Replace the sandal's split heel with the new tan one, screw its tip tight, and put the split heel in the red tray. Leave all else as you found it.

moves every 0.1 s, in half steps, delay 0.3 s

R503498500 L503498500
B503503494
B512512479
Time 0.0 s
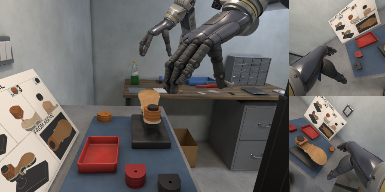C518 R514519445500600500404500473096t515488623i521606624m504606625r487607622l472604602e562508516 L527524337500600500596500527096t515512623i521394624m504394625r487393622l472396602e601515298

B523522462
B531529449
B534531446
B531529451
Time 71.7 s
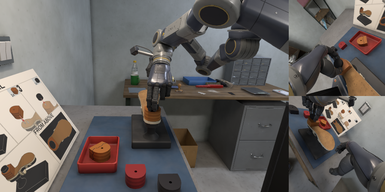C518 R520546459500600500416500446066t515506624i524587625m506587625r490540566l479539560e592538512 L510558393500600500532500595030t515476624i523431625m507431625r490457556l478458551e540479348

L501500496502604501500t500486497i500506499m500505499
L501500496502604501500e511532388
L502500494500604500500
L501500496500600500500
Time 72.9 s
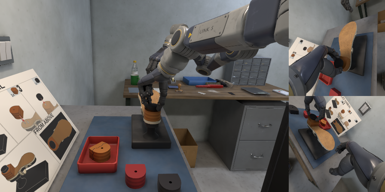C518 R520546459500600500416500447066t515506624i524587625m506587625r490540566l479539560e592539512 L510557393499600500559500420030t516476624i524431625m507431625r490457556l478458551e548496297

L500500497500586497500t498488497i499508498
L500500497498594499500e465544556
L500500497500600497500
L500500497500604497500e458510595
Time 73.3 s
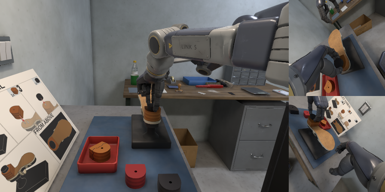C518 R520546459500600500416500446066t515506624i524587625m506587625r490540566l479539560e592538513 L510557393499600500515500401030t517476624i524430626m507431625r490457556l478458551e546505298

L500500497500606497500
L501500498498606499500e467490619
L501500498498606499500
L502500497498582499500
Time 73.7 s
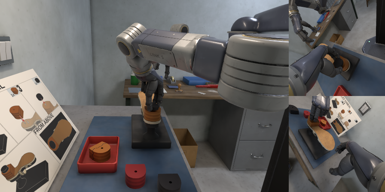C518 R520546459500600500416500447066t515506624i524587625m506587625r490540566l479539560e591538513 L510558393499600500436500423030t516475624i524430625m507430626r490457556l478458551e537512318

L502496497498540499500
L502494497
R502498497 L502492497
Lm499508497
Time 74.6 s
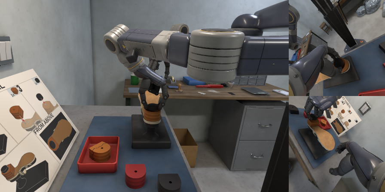C518 R520546459500600500416500446066t515506624i524587625m506587625r490540566l479539560e592538512 L510557393500600501402500481030t515475624i524430625m506430626r490457556l478458551e534510336

L504496498498486499500t500503500i500498500m500498500
L505498496500450500500t500504500i500497500m500497500
L503498495500410500500t500504500i500497500m500496500e514520407
L503498495501392498500m500497500
L504498498503390500500r500502503l500502504e534512389
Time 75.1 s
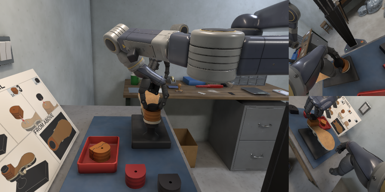C518 R520547459500600500416500447066t515506624i524587625m506587625r490540566l479539560e592538512 L510557393500600500403500476035t515477624i524427626m506427626r490457556l478458551e534510335

L504498498503390500500t500501500m500500499r500501503l500501503
L504498498501390498500t500501500r500502507l501502506e542488410
L504498501501400498500i499500500r500500504l500501503e536468432
L504500501503410500500r500500504l500500503e529442452
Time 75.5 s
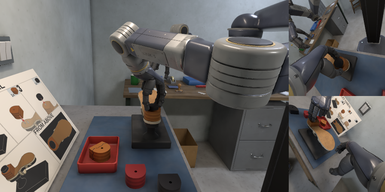C518 R520547458500600500416500446066t515506624i524587625m506587625r490540566l479539560e592538512 L510557393499600499453499412042t515481624i524424626m507424626r490458558l478459553e541513308

L503500500502416501500r500500502l500500502
L504500498502424501500r500500502
L503498500502430501500
L503500500501430498500r500501501l501500501e496462517
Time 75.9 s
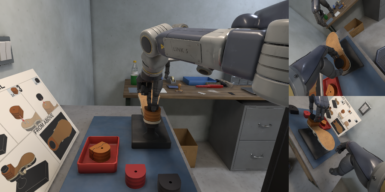C518 R520546459500600500416500447066t515506624i524587625m506587625r490540566l479539560e592538512 L510557393500600500517500401042t514481624i524424626m507424625r490459563l478460557e546506298

L504500501501426498500r500501501
L503498500500422500500l500500501
L501498498500416500500r500500501
L500498500500406500500
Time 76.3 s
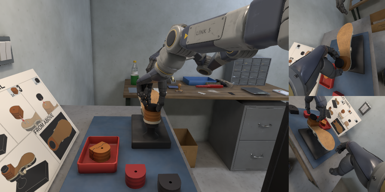C518 R520546459500600500416500447066t515506624i524587625m506587625r490540566l479539560e592538512 L510557393501600500571500430042t514481624i523424626m507424625r490459565l479461559e547492300

L500498500500396500500e462490596
L500498500499392502500
L503500500497390500500e470506611
L504500498498388499500t501501500
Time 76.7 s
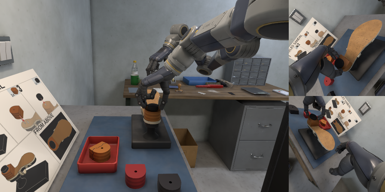C518 R520546459500600500416500447066t515506624i524587625m506587625r490540566l479539560e592538512 L510557393501600501599500489042t515481624i523424626m507424625r490460566l478461559e540488315

L505500496498388499500e491498599
L505502496500390497500e505470597
L504498498498390499500e513468590
L503498500500390500500e512484580
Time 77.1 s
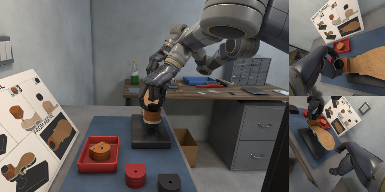C518 R520547459500600500416500447066t515506624i524587625m506587625r490540566l479539560e592538512 L509557393499600501582500558043t515482624i523424626m507424625r490460566l478461559e536490332

L503498500500408500500t500494500i500506499m500506500e510498556
L503498500500452500500t500490500i500506500m500510500
Lt500496500i500505500m500505500
L503498495500502500500t500502500i500504500m499500500
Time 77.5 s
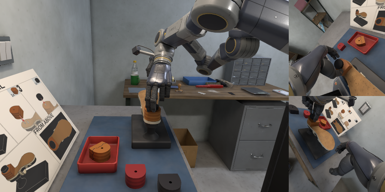C518 R520546459500600500416500447066t515506624i524587625m506587625r490540566l479539560e592538512 L510557393500600500503500600043t515482624i523424626m507424625r490460566l478461559e538485353

L502498497500504500500t500498500i500501500m500502500
Lt500491499i500503499m500505499r500500498l501500499
L501500498500520500500t501486498i499505499m500507498r500500497l501500497
L502500497500562500500t501485496i499506498m500507497e505472479
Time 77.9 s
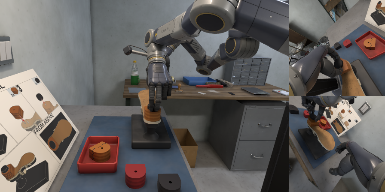C518 R520546459500600500416500446066t515506624i524587625m506587625r490540566l479539560e592538512 L510557393500600499491501600035t515480624i524431625m506429625r490460566l478461559e538485354

L502498497502596501500i499507498m500509497r500500497l501500497
L503498495500608500500t500486497r500500497
L503498495500610500500m500508498l500500498e501484425
L502498497500608500500t499485497i500506499m500507498r500500497l500500498e496510404
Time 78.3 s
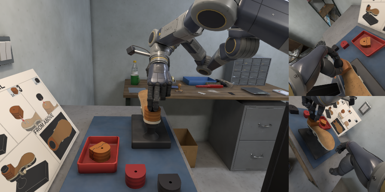C518 R520546459501600500416500447066t515506624i524587625m506587625r490540566l479539560e592538512 L510557393500600500523500597031t516477624i523432625m506431625r490460563l479461557e539480349

L502498497500608500500e498526391
L501496496500610500500t498485497r500500497l500499498
L501496496502608501500
L502498497502606501500e532508395
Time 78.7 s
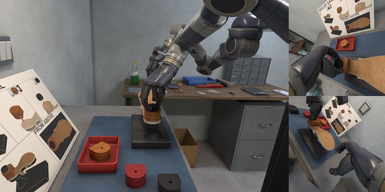C518 R520547459500600500416500446066t515506624i524587625m506587625r490540566l479539560e592538512 L510557393500600500587500549030t517477624i524432625m507432625r491460560l479460554e539480330

L501498496502600501500r499499499l500499499
L502498494500586500500e529518428
L501498496501576498500
L499498494503570500500t497487497m499508497r500499499l500499499
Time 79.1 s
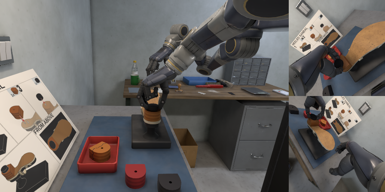C518 R520546459500600500416500446066t515506624i524587625m506587625r490540566l479539560e592538512 L510557393500600499595500469030t517477624i524432625m507431625r491460558l479460552e545483308

L498496496503566500500
L498496496503566500500e501550478
L498498496503566500500r500498499
L498498496501572498500e487574501
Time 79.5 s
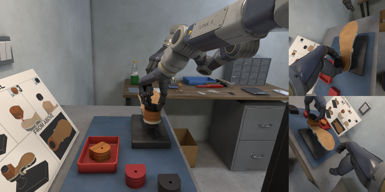C518 R520547459500600500416500447066t515506624i524587625m506587625r490540566l479539560e592538512 L510557393500600499568499426030t517476624i524431625m507431625r490459557l478458552e548488300

L498496496501582498500
L498498496501590498500e470558542
L498498496501600498500
L500496497501606498500e457520589
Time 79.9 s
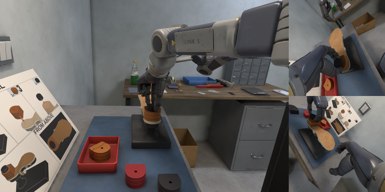C518 R520546459500600500416500447066t515506624i524587625m506587625r490540566l479539560e592538512 L510557393500600499522499402030t516476624i524431625m506431625r490457556l478458551e547500297

L500496497500610497500
L498498499500610497500e465496619
L501498498500610497500
L501496498501592498500e483482603
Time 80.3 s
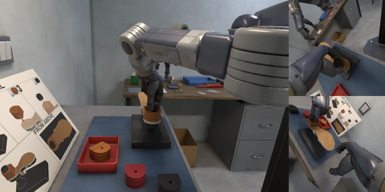C518 R520546459500600500416500447066t515506624i524587625m506587625r490540566l479539560e592538512 L510557393499600500450499413030t516476624i524431625m506430625r490457556l478458551e539510310

L501496498500550497500
hold
hold
hold
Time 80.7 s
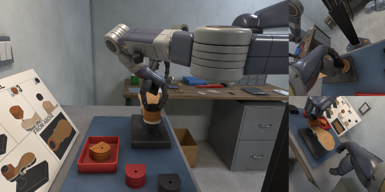C518 R520547459500600500416500446066t515506624i524587625m506587625r490540566l479539560e592538512 L510557393500600500402500478030t516475624i524431625m506430625r490457556l478458551e534507335

L503496500t499493498i499505499m500506498
L503496500500496500500t500499500i500501500m500501500
L503496500500494500500t500501500i500499500m500499500
L501496498500486500500t500502500i500497500m500498500
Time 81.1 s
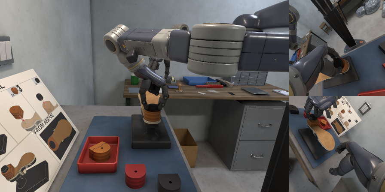C518 R520546459500600500416500446066t515506624i524587625m506587625r490540566l479539560e592538512 L510557393500600500402500481030t515475624i524431625m506430626r490457556l478458551e534507336

L501498498501450498500t500503500i500497500m500497500
L504500498501412498500t500505500i500496500m500496500r500501501l500501501e512514410
L503498495501394498500i499496500r500501502l500500503
L503496495501388498500i499498500m500499499r500502506l500501504e534508389
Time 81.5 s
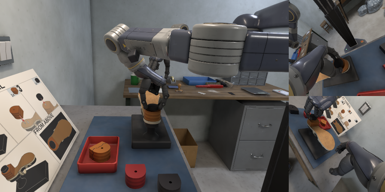C518 R520546459500600500416500446066t515506624i524587625m506587625r490540566l479539560e592538512 L510557393499600500403499476034t515477624i524428626m506427626r490457556l478458551e534507334

L504498498501388498500m500500499r500501504l501502506
L504498501501390498500r500501507e541480411
L504498501503400500500r500501505l500500502e538454432
L504498501502410501500r500501503l500500502e532426454
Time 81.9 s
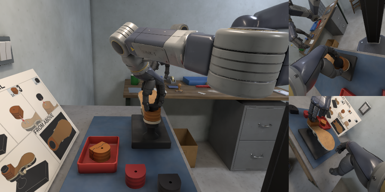C518 R520546459501600500416500446066t515506624i524587625m506587625r490540566l479539560e592538512 L509557393500600499444499417043t515482624i524424626m506424626r490458558l478458554e539510313

L503500500502418501500r500500502e523410485
L503500500503426500500
L504500498501432498500
L506500499500436500500l501501501e503446524
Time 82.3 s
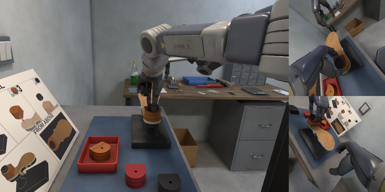C518 R520546459500600500416500447066t515506624i524587625m506587625r490540566l479539560e593538512 L510557393500600499524499403043t515482624i524424626m506424625r490460565l478460558e548494298

L504500501500434500500e491490520
L503498500500430500500e478526517
L498498499502426501500e469546527
L498498499502412501500e460542550
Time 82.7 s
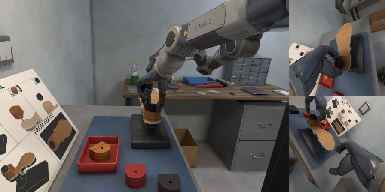C518 R520546459500600500416500447066t515506624i524587625m506587625r490540566l479539560e592538512 L510557393500600499564500423043t515482624i524424626m506424625r490459566l479461559e549482301

L501498498500398500500
L503498500498390499500e459504606
L503500500498388499500e469492613
L503500500497390500500e478498611
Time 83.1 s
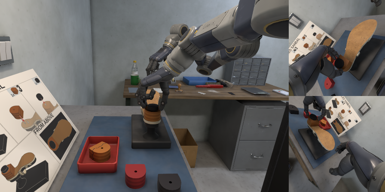C518 R520546458501600500416500447066t515506624i524587625m506587625r490540566l479539560e592538512 L510557393500600501596500471043t515482624i524424626m506424625r490459566l479461560e543489307

L504500498497390500500e486502603
L505502496498388499500e500480600
L505500496500388497500e510468593
L504496498498390499500e514478581
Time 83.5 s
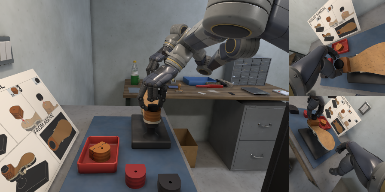C518 R520546459500600500416500447066t515506624i524587625m506587625r490540566l479539560e592538512 L510557393499600501581500559043t515482624i524424626m506424625r490459566l479461560e536489335

L503496500498396499500t500497500i500504500m500503500e512496567
L503496500500434500500t500495500i500506500m500510500
Lm500504500
Lt500496500i500506500m500505500
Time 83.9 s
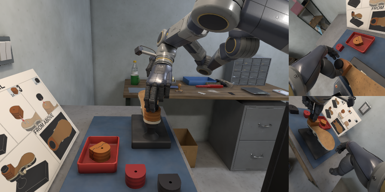C518 R520547459500600500416500446066t515506624i524587625m506587625r490540566l479539560e592538512 L510557393500600499510501599043t515482624i524424626m506424625r490459566l479461560e538485353

L502500497t500498500i500502500m500501500
L501500498500504500500t500492499i500503499m500504499r500500498l500500498
L501500498500510500500t501489498i500503499r500500497l500500497e503492502
L501500498500544500500l501500497e505478489
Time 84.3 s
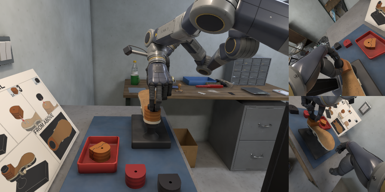C518 R520546459500600500416500446066t515506624i524587625m506587625r490540566l479539560e592538512 L510557393500600500491500600034t515479625i524431626m506430625r490459566l479461560e538485354

L502498497500584500500t501489498i499505499m500506499r500500497l501500497
L502498497502606501500t500490498m500506498r500500497e510456451
L501500496500610500500t500489498i499506499l500500497e506472433
L503500495500610500500t500487498m500507498r500500497e495508411
